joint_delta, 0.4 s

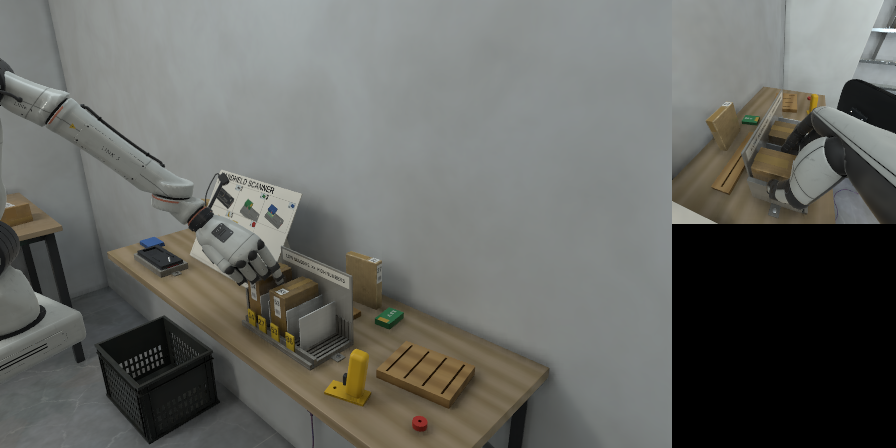R joints 43 7 127 -91 24 145, 466 -448 128, 51 -15 -85, -28 -96 0, 34, tips 21 27 177, 21 103 178, 10 63 94, -14 59 83, -31 57 75. Torso joints 524. Base. Camera -334 -1161 643, 79 51 -35, 53 -85 -3

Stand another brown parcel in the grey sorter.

R497485495554505442498t500502500i500501500m499499510r500499508l501499507
